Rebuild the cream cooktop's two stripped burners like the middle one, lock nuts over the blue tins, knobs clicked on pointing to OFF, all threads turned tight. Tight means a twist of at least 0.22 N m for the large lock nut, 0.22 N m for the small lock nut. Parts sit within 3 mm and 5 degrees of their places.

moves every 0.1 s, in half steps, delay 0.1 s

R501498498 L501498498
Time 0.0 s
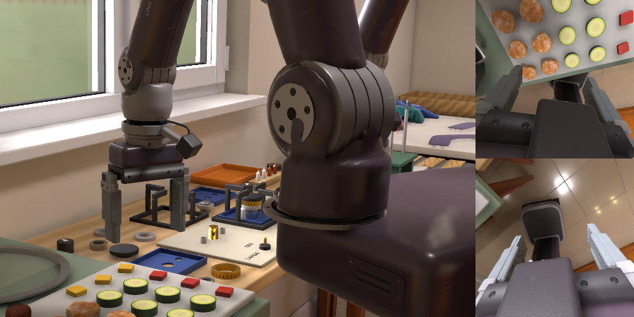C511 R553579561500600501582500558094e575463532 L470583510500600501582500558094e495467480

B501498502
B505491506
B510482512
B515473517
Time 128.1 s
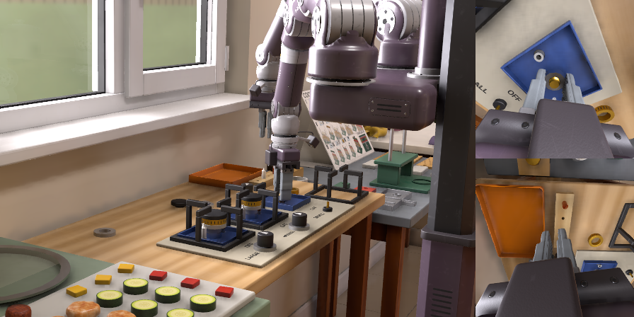C511 R526595789500600500596500472012e552486750 L534623720500600500472500596029e540508682

L501498498499604498500
L499498498499606498500
L499498498500606500500
L499498498500606500500
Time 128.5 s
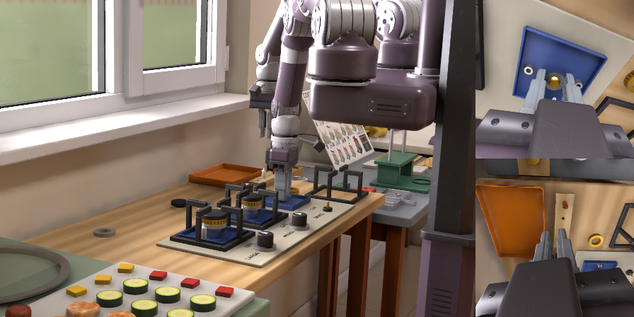C511 R526596789500600500596500472012e552486750 L534623720500600500543500590029e540508682

L499498498499606498500
L501498498499606498500
L501498498500608500500
L501498498502608499500
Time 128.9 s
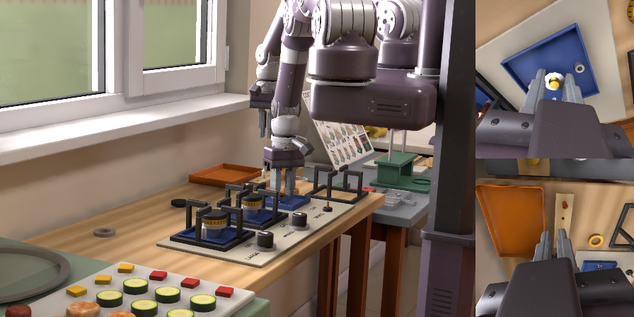C511 R526595789500600500596500472012e552486750 L534623720500600499595500533029e540508682

L501498498501606498500
L501498498499606498500
L501498498499606498500
L501498498499606498500
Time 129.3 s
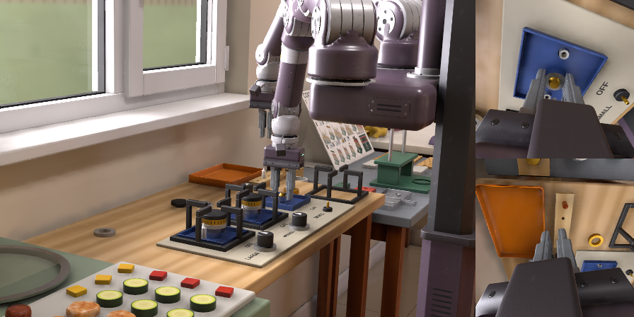C511 R526595789500600500596500472012e552486750 L534623720499600500589500455029e540508682

L501498498499606498500
L501498498499606498500
L501498498499606498500
L501498498499608498500
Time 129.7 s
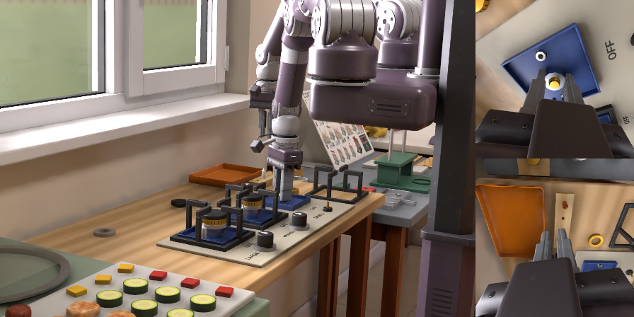C511 R526595789500600500596500472012e552486750 L534623720499600500530500405029e540508682

L501498498499608498500
L501498498499606498500
L501498498499606498500
L501496498499602498500
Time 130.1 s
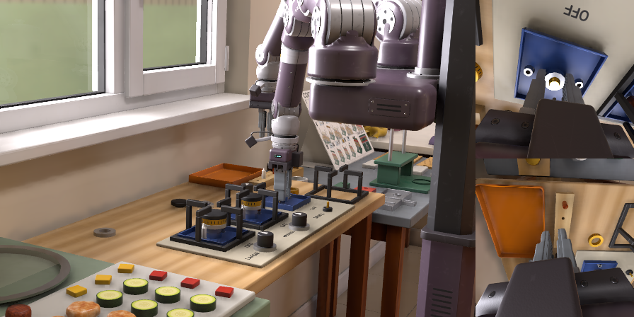C511 R526596789500600500596500472012e552486750 L534623720500600500453500412029e540508682

L501496498499578498500
L501494498499550498500
L501492498500524500500
L501492498500508500500
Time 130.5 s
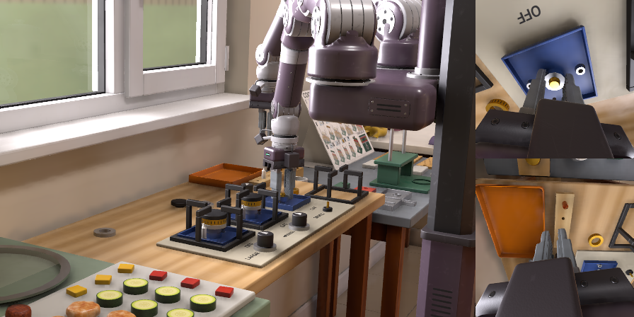C511 R526596789500600500596500472012e552486750 L534623720500600500412500452029e540508682

hold
hold
L501494498500500500512
hold
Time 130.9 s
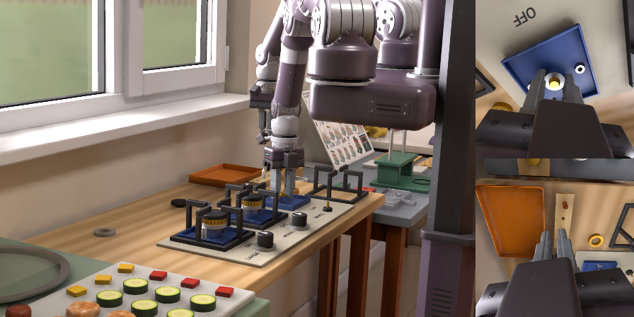C511 R526596789500600500596500472012e552486750 L534623720500600500410500456029e540508682

L501496496500498500500
L501498496500484500500
L501500496500466500500
L501500498500434500500
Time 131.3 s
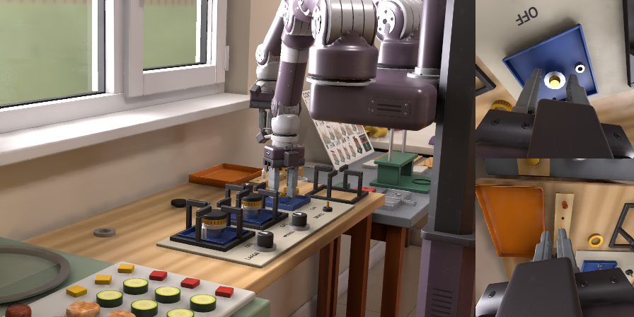C511 R526595789500600500596500472012e552486750 L534623720500600500413500452041e540507682

L499498498501408502500
L499498498501396502500
L501498498500392500500
L501498498500392500500
